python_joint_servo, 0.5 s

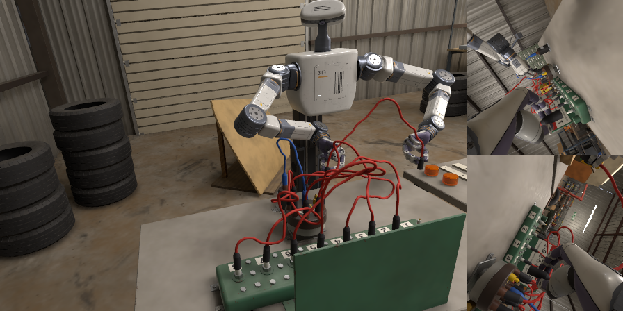R joints 71 40 -120 134 -20 -106 31, 465 -196 180, 66 -70 -28, 72 70 -5, 13, tips 15 33 124, 23 61 125, 6 61 125, -10 43 56, -22 42 51. L joints 40 69 -75 116 13 12 -36, 503 159 167, 90 -34 -27, 35 94 0, 13, tips 14 -32 124, 23 -60 125, 6 -60 125, -10 -43 56, -22 -42 51. Torso joints 820. Base. Camera 1391 -717 674, -91 18 -37, 23 97 -9
right.servo_j([1.238, 0.703, -2.087, 2.334, -0.349, -1.847, 0.540])
right.gripper.move(0.013)
right.move_thumb(0.015, 0.033, 0.124)
right.move_index(0.023, 0.061, 0.125)
right.move_middle(0.006, 0.061, 0.125)
right.move_ring(-0.010, 0.043, 0.056)
right.move_little(-0.022, 0.042, 0.051)
left.servo_j([0.700, 1.208, -1.310, 2.016, 0.230, 0.216, -0.635])
left.gripper.move(0.013)
left.move_thumb(0.014, -0.032, 0.124)
left.move_index(0.023, -0.060, 0.125)
left.move_middle(0.006, -0.060, 0.125)
left.move_ring(-0.010, -0.043, 0.056)
left.move_little(-0.022, -0.042, 0.051)
torso.move(0.820)
base.move(0.000, 0.000, 0.000)

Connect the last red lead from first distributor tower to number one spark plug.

right.servo_j([1.267, 0.855, -2.090, 2.216, -0.432, -1.654, 0.570])
right.gripper.move(0.001)
right.move_thumb(0.018, 0.050, 0.118)
right.move_index(0.022, 0.053, 0.122)
right.move_middle(0.006, 0.053, 0.122)
right.move_little(-0.021, 0.042, 0.051)
left.servo_j([0.694, 1.028, -1.276, 1.914, 0.210, 0.147, -0.680])
left.gripper.move(0.000)
left.move_thumb(0.017, -0.049, 0.119)
left.move_index(0.022, -0.053, 0.123)
left.move_middle(0.006, -0.050, 0.121)
left.move_ring(-0.010, -0.042, 0.056)
